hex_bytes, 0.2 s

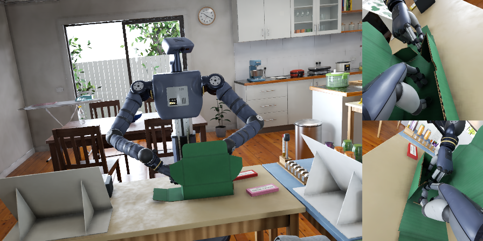R -80 631 1378, 15 99 7, 98 -14 -12, 0, tips 33 78 94, 29 111 121, 5 40 64, -10 38 59, -22 38 55. L 82 643 1364, 1 100 -1, 95 0 31, 28, tips 16 -24 123, 24 -67 124, 6 -66 124, -10 -43 56, -22 -42 51. Base. Camera 659, -2 21 98, 100 9 0

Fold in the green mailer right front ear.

7727357B279572F8F7FFF800800800800800800800800800800800800800800800800800800800800800DD1800800800800800800800800800800800800800800800800800800
